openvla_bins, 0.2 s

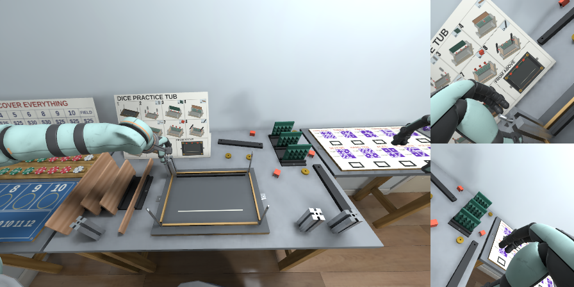R 397 19 287, 3 74 67, 21 -66 72, 62, tips 13 2 105, 18 76 106, 3 78 105. L -182 49 536, 3 75 66, -1 66 -75, 37, tips 13 -15 104, 20 -64 105, 5 -64 105. Base. Camera 517, -3 -74 -67

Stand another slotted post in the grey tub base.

125 135 151 127 130 131 148 128 130 128 128 124 128 128 125 128 123 112 109 128 131 131 127 128 129 128 128 127 128 128 127 128 128 128 128
